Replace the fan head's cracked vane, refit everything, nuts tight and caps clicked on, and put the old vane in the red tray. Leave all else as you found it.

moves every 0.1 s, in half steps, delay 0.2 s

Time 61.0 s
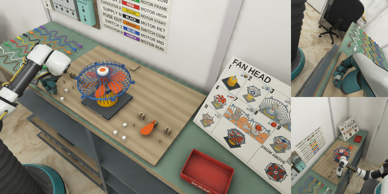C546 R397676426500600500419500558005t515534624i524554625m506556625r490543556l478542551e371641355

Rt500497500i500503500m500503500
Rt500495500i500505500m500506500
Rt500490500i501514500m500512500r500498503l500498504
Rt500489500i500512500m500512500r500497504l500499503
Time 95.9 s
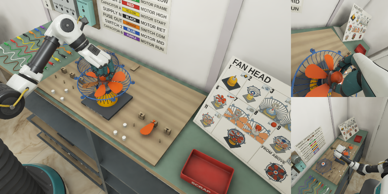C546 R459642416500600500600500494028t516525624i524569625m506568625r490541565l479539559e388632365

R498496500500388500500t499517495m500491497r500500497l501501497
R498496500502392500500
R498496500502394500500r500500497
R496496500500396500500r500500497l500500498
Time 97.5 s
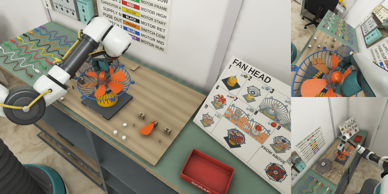C546 R460642416500600500448500585036t515522624i524573625m506572625r490541558l478540553e418613345

R496496502502602498500l500500503
R496496502502602500500r500499506l500499503
R496496502502602500500m501501500l500500502
R498498502500602498500r500499504l500500502
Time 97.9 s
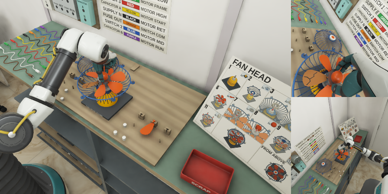C546 R459642415500600500520500598038t515520624i524573625m506573625r490541561l478540555e412620331

R498498502498602498500
R498496502498602500500r500500502l500500502
R498498502498606500500
R498498500498610500500t500505500i500495500m500495500l501499502
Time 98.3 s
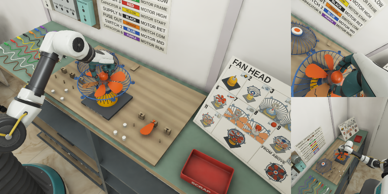C546 R460641416499600501582500557039t515520624i524574625m507574625r490540565l478540557e398632345

R496498500498612500500
R496498502496608500500t500505500i500495500m500495500
R496496502496588500500t500504500i500495500m500495500
R496496502496566498500t501500500i499500500m500495500
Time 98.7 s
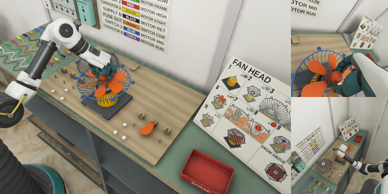C546 R460642416499600501598501480031t514524624i524569625m507569625r490540566l479539559e388631368

R496496500498536500500t501503499i499499499m500498499
Rt502511498i499496499m499496498r500500498l500501499
Rt503516496i499493498m499494497r500500497l501500497
Rt502513497i500495499m499495498
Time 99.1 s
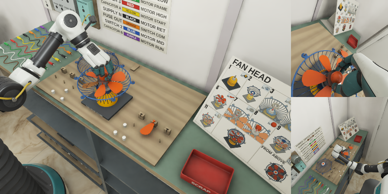C546 R460642416500600500587500451029t514524624i523568625m507568625r490540566l479539559e388627375

R498496500500496500500i499494499m500494498r500500497l501500497
R498496500500476500500r500500497
R498496498500452500500l500500498
R498496498500424500500r499500497l500500498
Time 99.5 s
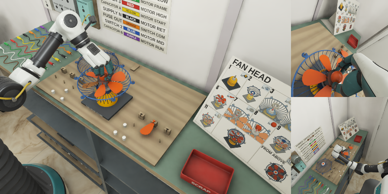C546 R459642416499600500590501457027t515526624i523568625m506568625r491540562l480539555e388628373

R498496500500400498500
R498496500500390498500t500513497i500493498r500501497l500501498
R498496500500388500500t500514497m500494498l500501498
R498496500502392500500t500515496i500492498m500493498r500501498
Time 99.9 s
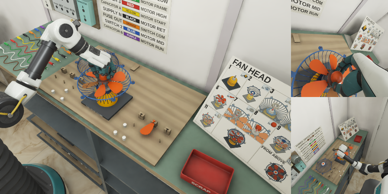C546 R460642416500600499597500524027t515526624i523568625m506567625r490540559l479539553e391633357

R496496500502394500500t500517495i499492498r499501499l500501499
R496496500500398502500r499501499
R496496500500398502500m500492497l500501499
R496496500502398502500t501516496i499491498r500501499l500501499
